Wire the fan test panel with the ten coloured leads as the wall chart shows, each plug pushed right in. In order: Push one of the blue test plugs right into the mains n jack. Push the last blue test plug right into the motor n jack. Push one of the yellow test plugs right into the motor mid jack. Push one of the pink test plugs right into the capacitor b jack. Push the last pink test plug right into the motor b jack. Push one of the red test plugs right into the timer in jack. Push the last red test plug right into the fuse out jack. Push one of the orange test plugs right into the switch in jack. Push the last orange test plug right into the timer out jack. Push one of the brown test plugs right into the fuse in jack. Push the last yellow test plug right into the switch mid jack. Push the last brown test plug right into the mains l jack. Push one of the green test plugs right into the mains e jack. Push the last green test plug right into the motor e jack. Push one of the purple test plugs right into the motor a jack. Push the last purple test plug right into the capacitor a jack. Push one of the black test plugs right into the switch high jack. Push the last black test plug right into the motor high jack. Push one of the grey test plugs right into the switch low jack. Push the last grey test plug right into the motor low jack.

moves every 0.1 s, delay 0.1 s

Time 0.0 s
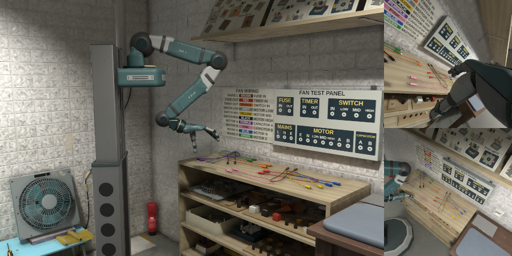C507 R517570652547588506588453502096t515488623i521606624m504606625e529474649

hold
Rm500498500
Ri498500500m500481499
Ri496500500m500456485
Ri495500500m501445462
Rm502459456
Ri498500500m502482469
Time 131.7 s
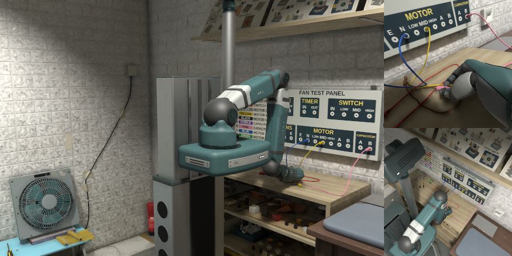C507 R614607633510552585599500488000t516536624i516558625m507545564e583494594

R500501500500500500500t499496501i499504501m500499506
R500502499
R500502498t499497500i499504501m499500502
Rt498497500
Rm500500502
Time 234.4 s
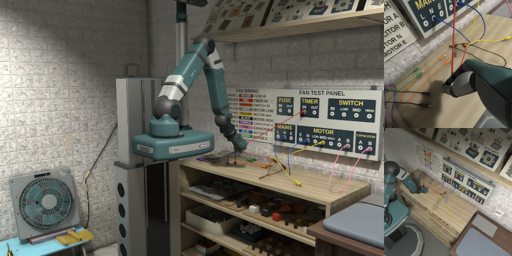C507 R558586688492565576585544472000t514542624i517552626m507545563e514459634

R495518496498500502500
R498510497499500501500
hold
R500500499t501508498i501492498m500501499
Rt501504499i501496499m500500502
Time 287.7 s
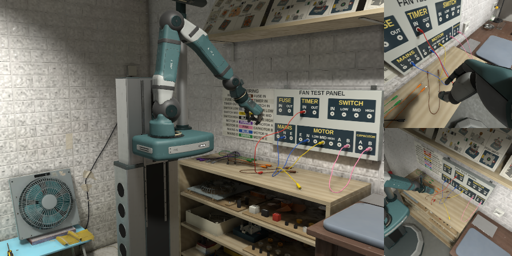C507 R571543652505576565584532456012t515527624i515566625m506544575e481439600

B455500499
B448500499
B449500499
B456500499
B467500499
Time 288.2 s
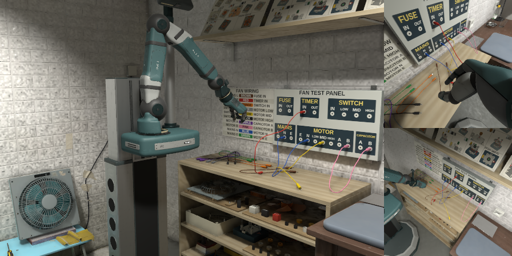C507 R555543671505576565584531456012t515527624i515566625m506544575e467439617

B483500499
hold
hold
hold
hold
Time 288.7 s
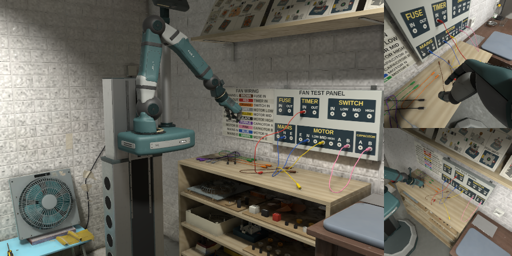C507 R552543675506576565584532456012t515527624i515566625m506544575e461439624

hold
hold
hold
hold
R503511501501500498500
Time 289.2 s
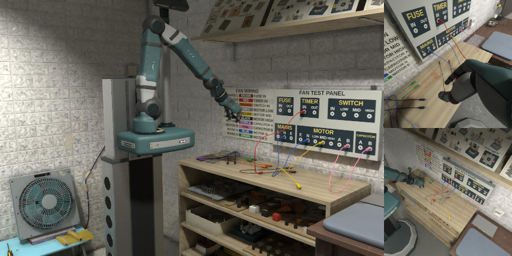C507 R551543676505576565584531456012t515527624i515566625m506544575e461439624

R507525502503500495500
R511538505504501492500
R513546506505501491500
R514550505506501490500
R514552505506501489500
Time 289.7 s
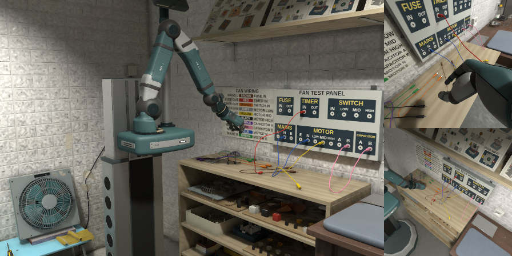C507 R557561678515571569587524457012t515527624i515566625m506544575e477443632

R514552505506501489500
R514550505506501490500
R512543504505501491500
R509533502504501493500
R505518501
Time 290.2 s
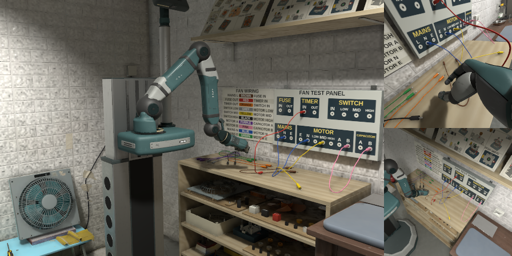C507 R564586682527560575590512458012t515527624i515566625m506544575e509464646

hold
R500500499500500499500
hold
hold
hold
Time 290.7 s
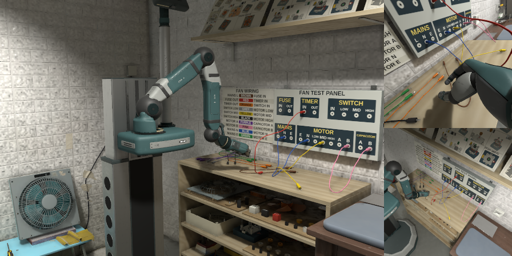C507 R565588682529558576590511457012t515527624i515566625m506544575e514470648

hold
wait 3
R505501492500502499500
R511502483501504498500
R517504473501507496500
R520505466501508495500
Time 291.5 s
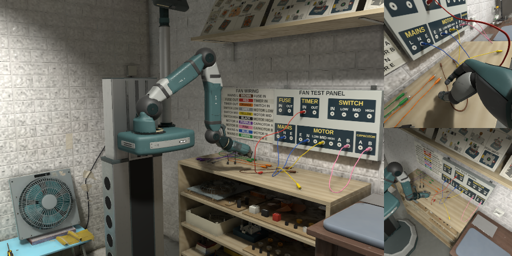C507 R569589677534557575588509454012t515527624i515566625m506544575e516471647

R518507458501510494500
R514508454500510494500
R507514460500509495500
R501519470500506496500
R497520484
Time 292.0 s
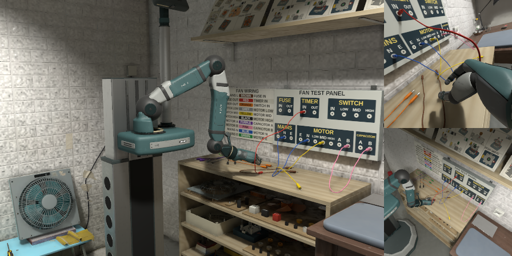C507 R576595656551552569580501440012t515527624i515566625m506544575e525480637

R496517495500501499500
R497510499
hold
hold
hold
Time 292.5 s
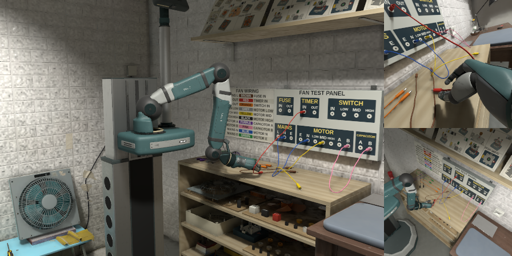C507 R575600654553552568579500439012t515527624i515566625m506544575e530488636

hold
Rm499500499
R500500500
R501501500t500505500i500495500
R505502503
R510503507500499500500t500505500i500495500
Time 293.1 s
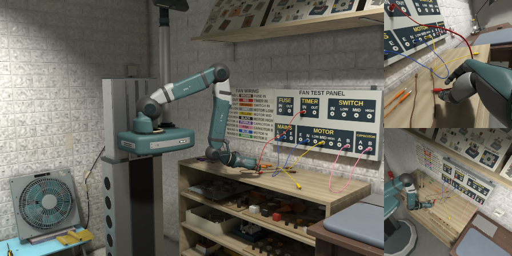C507 R575601654552552568579500439011t515528624i515565625m506544574e530488636

R514504509t500505500i501495500m500500501
R514505509500499500500t500504500i501495500
R511506507500499500500t500504500i501495500
R507507505t500505500i500495500
R504505503t500505500i500495500
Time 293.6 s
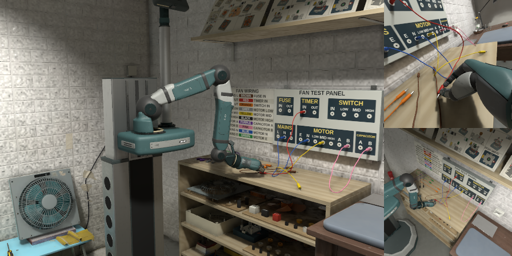C507 R581603658551551569580500440000t515536624i516557626m506544575e531491638

Rt499500500i499500500
R500501500t500498500i500502500
R499502499t500497500i500504500
R500503499t500496500i499505500
R500503500
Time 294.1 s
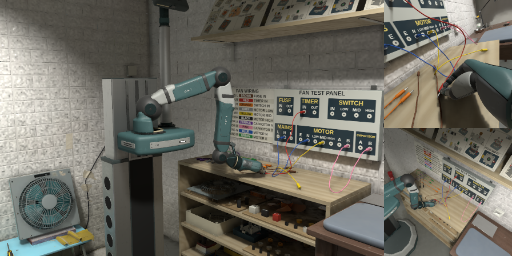C507 R582605659551552569580500441000t515537625i516556626m506544575e532492638

R500503500t500495500i499505500
R500503500
R500503500t500495500i499506500
R500503500t500497500i499504500
Rt500496500i500505500
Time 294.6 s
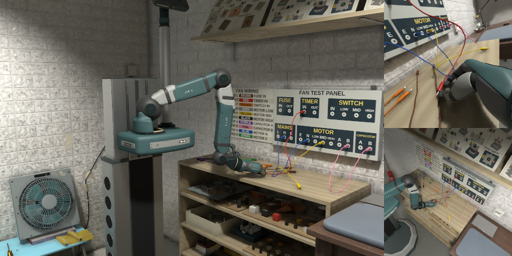C507 R582607659551552569580500441006t515531625i515562626m506544575e532494638

R499502500
Rt499496500
Ri500503500
Rt498496500i499503500
Ri499503500
Rt498503500i499498500
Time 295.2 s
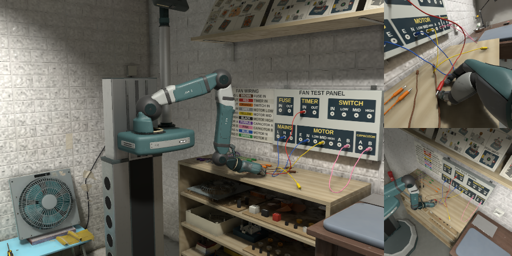C507 R582607659551551569580500441012t516528624i516566625m506544575e533495638

Rt499504500i500497500
hold
Rt499504500i500495500
Rt499504500
Rt499504500i500495500
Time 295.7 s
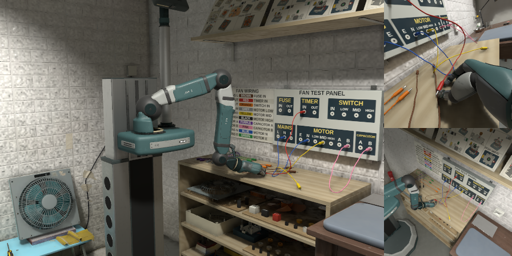C507 R582607659551551569580500441007t516531624i516563626m506544575e533495638

Rt499504500i500494500
Rt499504500i500494500
Rt499505500i501494500
Rt499505500i501493500
Rt499505500i501494499
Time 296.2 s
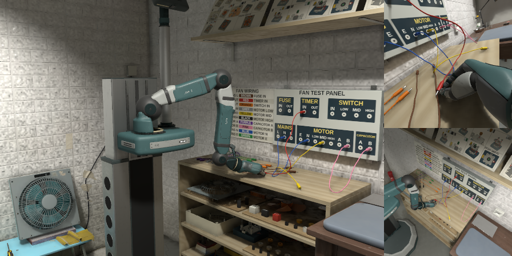C507 R582607658551551569580500441000t517537625i516556626m506544575e533495638

Rt498506499
Rt498504499i500496499
Rt499509497i501491497m501500498
Rt499514495i502485495m501500497
Rt500516494i503485494m500500497
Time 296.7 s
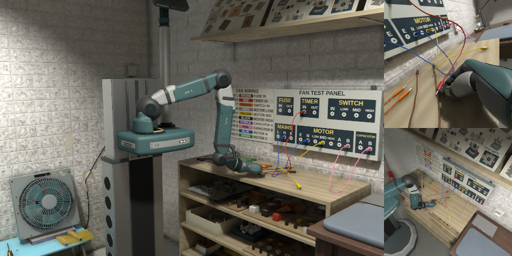C507 R582607659551551569580500441000t517540625i517551625m506544574e533495638

Rm500500497
R500500499t499513495i501488495m500500497
R497496495t498503498i496497498m500500497
R493492491500501500500i497498499m500500497
R492486490500502500500t499503498m500500497
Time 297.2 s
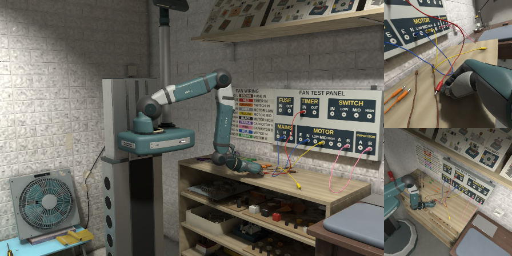C507 R581606657551552569580500440000t516540624i517551625m506544569e533494638

R493482491t499503499
R496487495500501499500m500500499
R499495498m500500501
R500499500500500500500
R500500500
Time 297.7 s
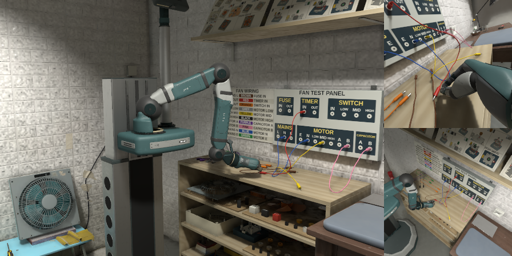C507 R579601654553551568579500438000t516539624i518551626m506544567e531488636

R500500500m500500501
R501500500497499500500t500500499i500501500m500500502
R502499501492497500500t499492500i498509501m500500504
R503498502488494500500t499487500i498516501m500500506
R503498502485493500500i498514500
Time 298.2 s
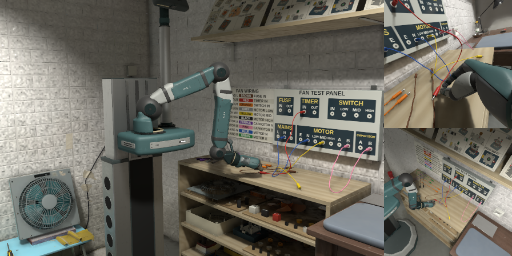C507 R580601654550557565581495442000t515536624i517556626m506544570e530487635

R504498502484492501500
R504498502483491501500
R504497503483491500500
R504498503483490500500
R504498503483490501500
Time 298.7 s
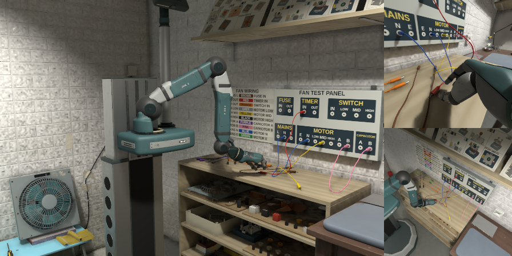C507 R581600655541575552589480459014t515526624i515567626m506544574e527481635

R504498502484490501500
R504498503484490500500
R503499503484489500500
R503498503484489500500t500501501
R503498503485489501500
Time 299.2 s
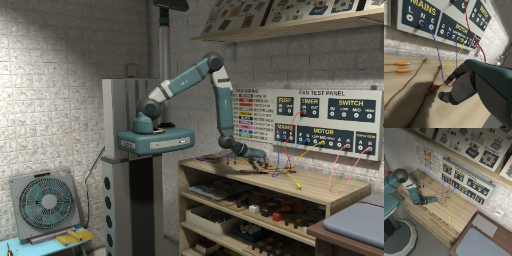C507 R583600656532589533595472485014t515526624i515567626m506544574e524476636

R504499503485489501500t500501500
R504499503485488500500
R503499503485488500500
R503499503485488500500
R504499503485488500500
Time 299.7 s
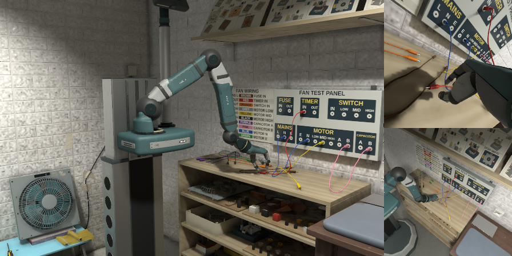C507 R585600656526596512595472514013t515527624i515567626m506544574e521473637

R503499503486488500500
R503499504486487500500
R503499503486487500500
R503500503486487500500
R503500503486487500500
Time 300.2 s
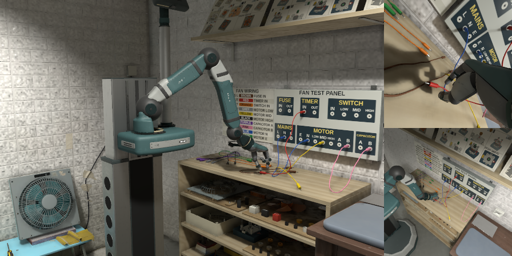C507 R587600657525596492588480543013t515527624i515567626m506544574e519472638

R502500503486487500500
R502499503486487500500
R502499503487487500500
R502500502489488500500
R502500502491491500500
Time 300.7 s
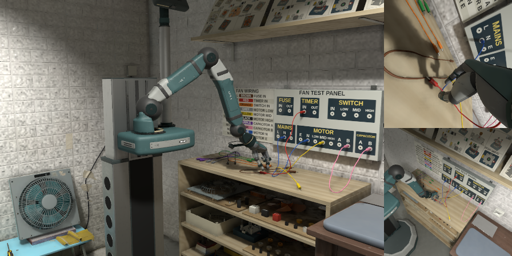C507 R588600658530592474574494567013t515527624i515567626m506544574e519471639

R501500501494493500500
R500500501497496500500
R500500500499499500500
hold
hold
R496503505500498500500t500504500i500495500
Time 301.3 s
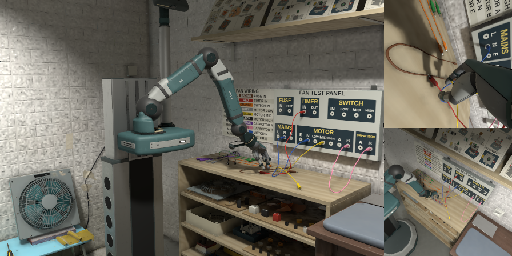C507 R589600658532590470568500573013t515527624i515567626m506544574e518471640

R493507510500497499500
R494509510500497499500t500504500i500494500
R496509507500498500500t500504500i500494500
R498506504t500504500i501494500
Rt500504500i501494500
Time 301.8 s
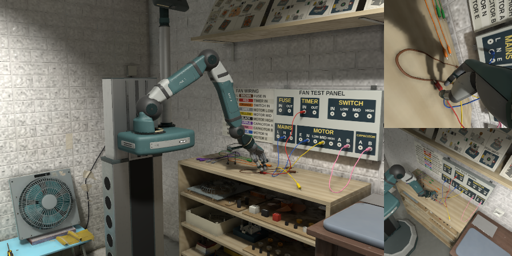C507 R587603662534589470566500575005t515532624i515561626m506544574e519473642

Rt500504500i501494500
Rt500501500i500499499
R500501500t500501500i500502499
R500502500t500498500i499505499
R500503500i499505500
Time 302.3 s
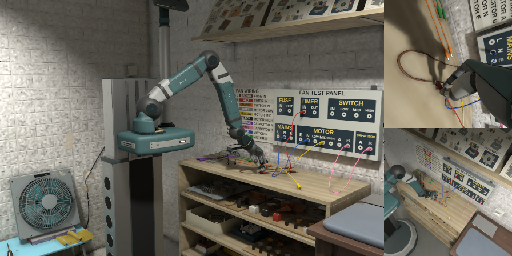C507 R587604662534589471566500575000t515536624i516555625m506544574e520474643

R500503500t500495500i499506500
R500503500
R500503500t500495500i499505500
R500503500
R500503500t500496500i500504500
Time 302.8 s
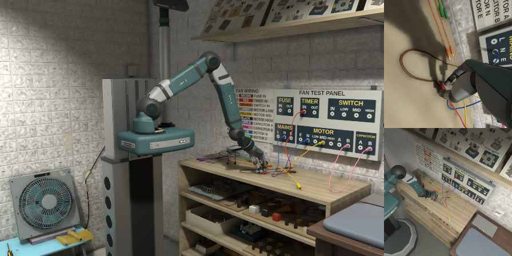C507 R587606662534589471566500575007t515531624i515562625m506544574e521475643

hold
R500502499
Ri500503501
Ri499504501
hold
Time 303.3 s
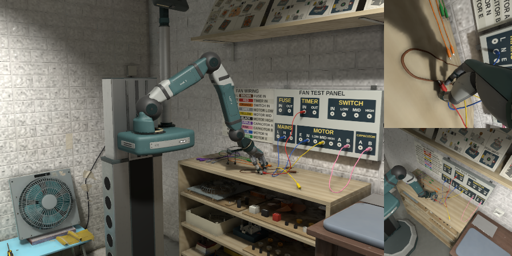C507 R587606662534589471566500575011t515527624i515564625m506544574e521476643

Ri499505501
Ri500505501
R500502500
R500503500i500506501
hold
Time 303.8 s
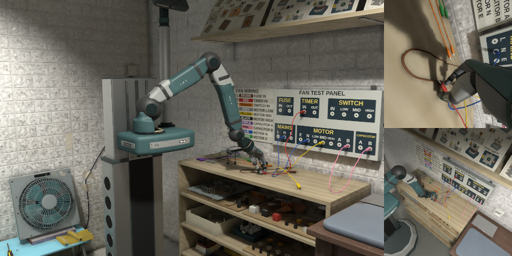C507 R586606662534589471566499575012t515527624i515564625m506544574e521476643

hold
Rt500505500i500498501
Ri500497501
Ri500496500
R500503499t500504500i501494500
Rt500504500i501494500
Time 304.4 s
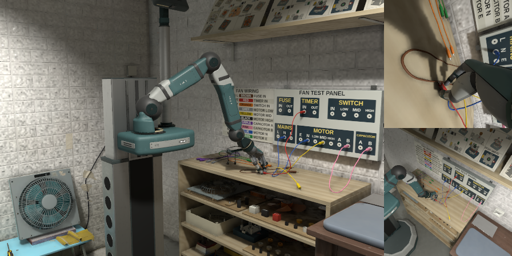C507 R587606663535589471566499575006t515532624i515562626m506544574e521476643

Rt500504500i501494500
Rt500504500i501492499
Rt501500500i501491499
Rt500503499i501492498
Rt501508498i502488496m500500498
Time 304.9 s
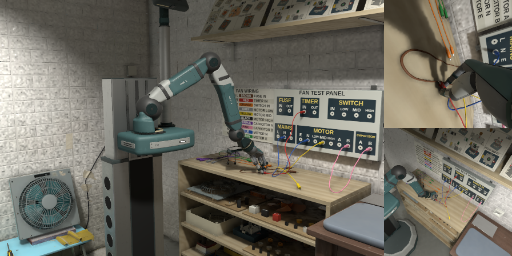C507 R587606663535589471566499575001t515535625i515559627m506544574e521476643

Rt501512497i503486495m500500497
Rm500500497
R500503499501503503500m500500497
R501502500505508507500m500500497
R502502501508512509500m500500497
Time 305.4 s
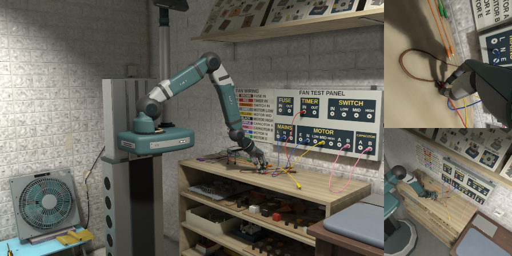C507 R587606663533590471567499574000t515536625i516557626m506544571e521476643

R502502502509514509500
R502502502510514509500m500500497
R502502502510515508500
R502502502510515507500
R502503502510515506500i501488496m500500497
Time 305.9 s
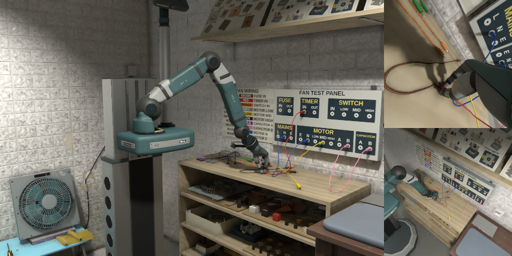C507 R588606664513598482583499555000t514535625i517556626m506544566e521475642

R502503502510515506500
R502503503510515505500
R502503502511515504500m500501498
R501503502511516504500
R501503502511516503500
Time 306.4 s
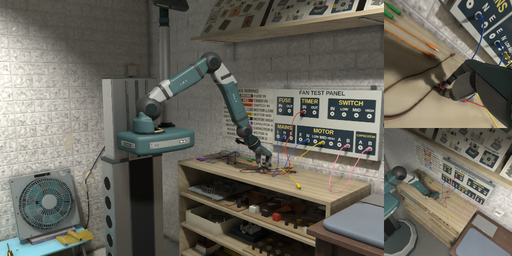C507 R588606665501600499595499530000t512534625i516555626m506544563e522476641

R500503501511515502500
R500503501511515502500
R500503501512515501500
R500502501512515500500
R499503501512515500500
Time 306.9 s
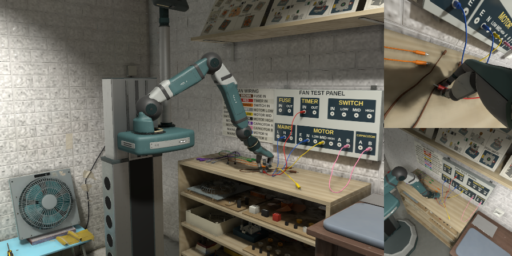C507 R589606667500598520600499503001t513534625i516555626m506545562e522477641

R499503501513514499500
R499503501513513498500
R499504502513513498500
R499504502514513497500
R499504501514512496500
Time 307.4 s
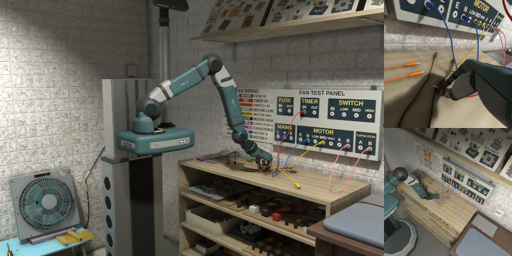C507 R589606668510591541597500477000t514535625i516555626m506545562e524478641

R499504501514511496500
R499505502514510495500
R499505502515509494500
R498505501515509493500
R499505501515508493500
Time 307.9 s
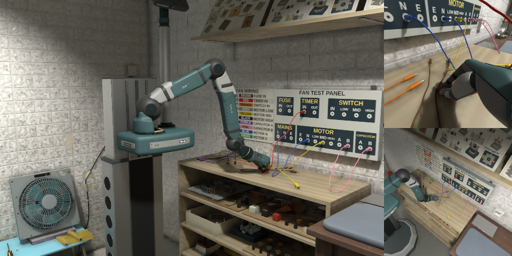C507 R590606670528575560591500458000t515535625i516555626m506545562e527484642

R499505502515507492500
R499506502515506491500
R499505502512504493500t499506498i501494498
R500503501506502497500t499500500i500499500
R500502500t499498500i500502500
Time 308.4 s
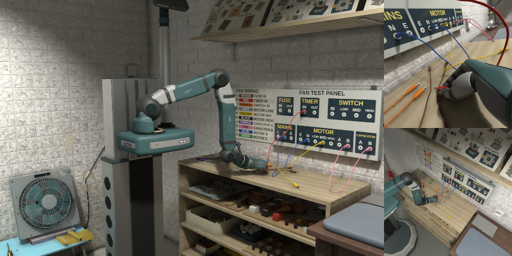C507 R590607671545553572585500448001t517534625i516555626m506545562e531494644

Rt499496500i499504500
Rt499495499i499507499m500500502
R500502500500500500500t498497499i499507499m500497504
Ri499507499m500500505
Rm500498505
